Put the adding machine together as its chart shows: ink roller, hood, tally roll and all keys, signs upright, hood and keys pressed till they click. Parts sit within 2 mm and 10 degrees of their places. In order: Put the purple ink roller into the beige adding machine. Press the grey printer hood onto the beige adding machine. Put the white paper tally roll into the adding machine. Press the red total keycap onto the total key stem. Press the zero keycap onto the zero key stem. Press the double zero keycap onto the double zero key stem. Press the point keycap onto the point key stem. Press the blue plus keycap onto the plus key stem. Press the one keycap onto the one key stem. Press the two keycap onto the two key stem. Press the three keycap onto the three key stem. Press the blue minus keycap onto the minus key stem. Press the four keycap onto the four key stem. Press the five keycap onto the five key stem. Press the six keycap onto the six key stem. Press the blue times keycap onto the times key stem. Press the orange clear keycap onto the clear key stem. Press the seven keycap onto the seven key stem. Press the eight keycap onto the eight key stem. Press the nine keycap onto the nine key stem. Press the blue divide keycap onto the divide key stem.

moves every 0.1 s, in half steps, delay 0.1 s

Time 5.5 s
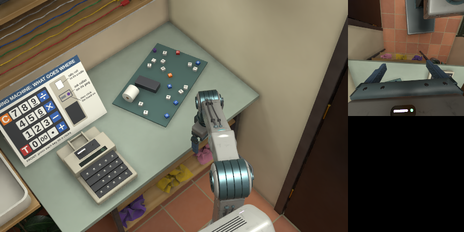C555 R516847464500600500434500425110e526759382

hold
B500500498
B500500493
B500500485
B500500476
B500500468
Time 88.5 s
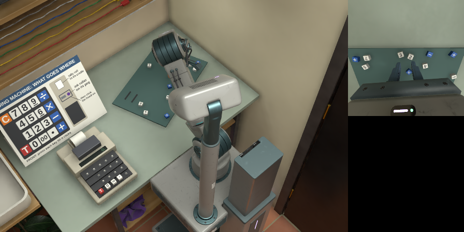C555 R496902581500600499455500411028e485785520

R564510616502524500500e518562580
R561512612502522502500e525568577
R552516598502516502500
R538520570500510500500
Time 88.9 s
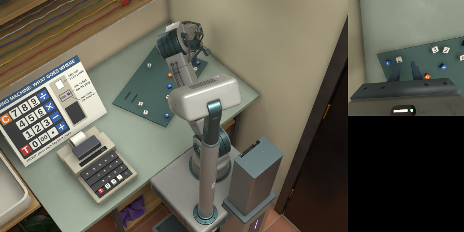C555 R508904602500600500441500419028e489795533

R523518542
R508512519502502500500
hold
hold
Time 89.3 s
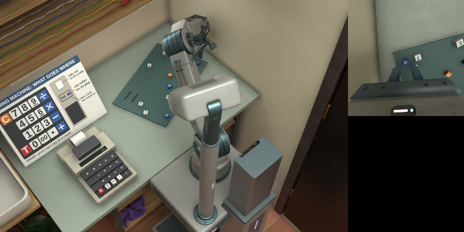C555 R514908613500600500437500422028e492804541

hold
hold
R500510500
R500520500500502500500
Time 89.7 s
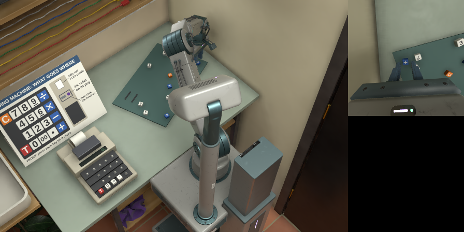C555 R513908613500600500437500422028e492804541

R500524500
R500520502
R502512502
hold
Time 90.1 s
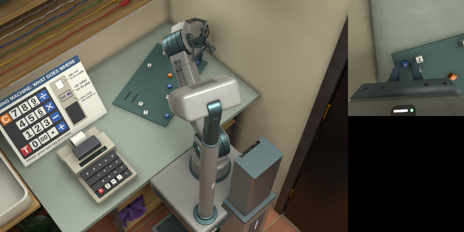C555 R514913613500600500437500423028e492806543

hold
R500500498500500500480
hold
hold
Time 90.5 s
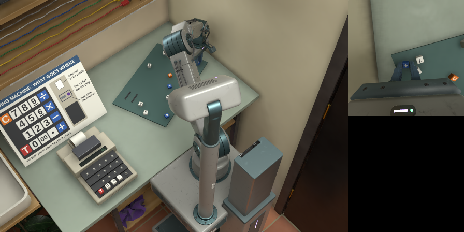C555 R514913613500600500437500423017e492806543

hold
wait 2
R493476487
R483454467
R464452432
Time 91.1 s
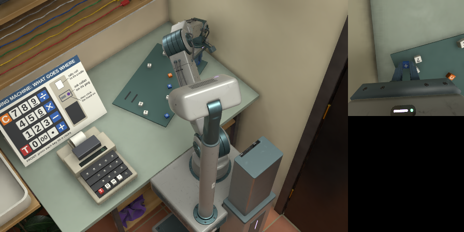C555 R512908610500600500437500423017e491801539

R448468400e463432428
R439482386e459434418
R438488380498496500500e469438416
R437492378498486500500
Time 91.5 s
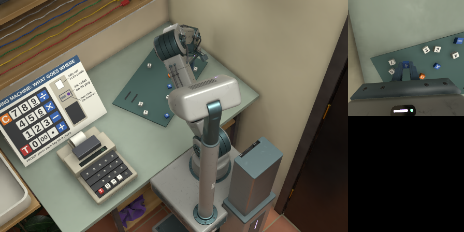C555 R500903587500600501438500422017e484787522

R437492378498476500500
R437492378500466498500
R437494378500460498500
R438494380498456500500e505458422
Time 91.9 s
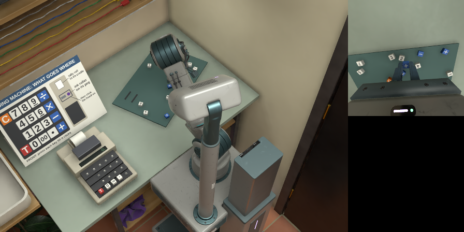C555 R487902561500600501457501410017e484775504

R439494379498454500500
R439494379498452500500
R438494380500450500500
R438492380500448500500
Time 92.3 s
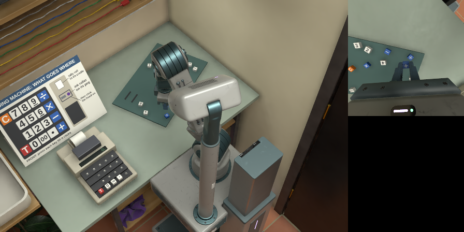C555 R476900538500600500487500401017e486769492

R437492378498448500500
R439494377498448500500
R439494379498450500500
R438492380498452500500e508492445
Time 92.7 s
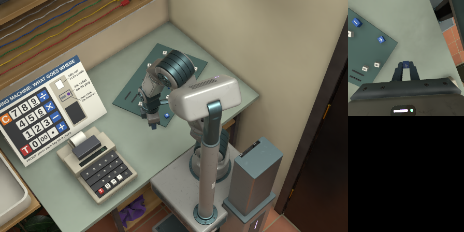C555 R461899508500600500530500405017e491764476

R438490380500456500500
R437488378500460500500
R438486380498464500500
R438486384498472500500
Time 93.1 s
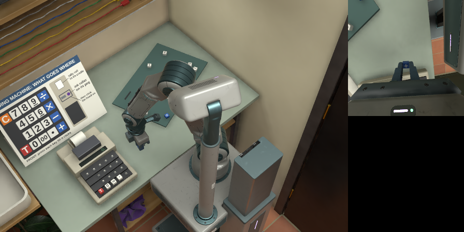C555 R450897486500600501555500416017e492764467

R442490391498480500500
R455500415
R470508443
R484508473
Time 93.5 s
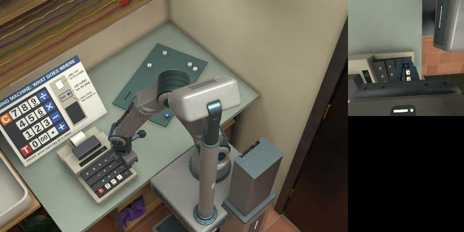C555 R439896464500600500565500424017e488765458

hold
hold
hold
hold
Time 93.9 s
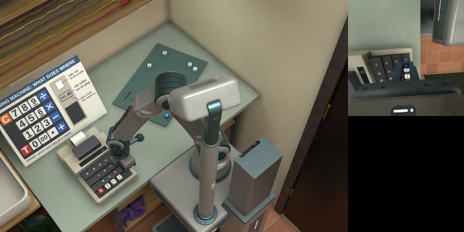C555 R438897463500600500564500423017e488765458

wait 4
R500512500500498500500
R498524500
R498528500
R500524500
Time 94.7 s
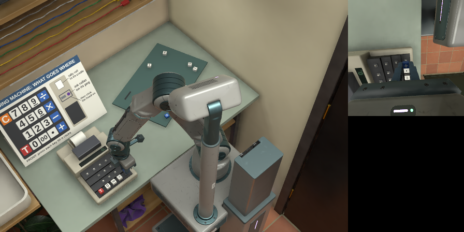C555 R438900463500600500565500424017e484767458

R502518502
R500516502
R500516500
R500516500
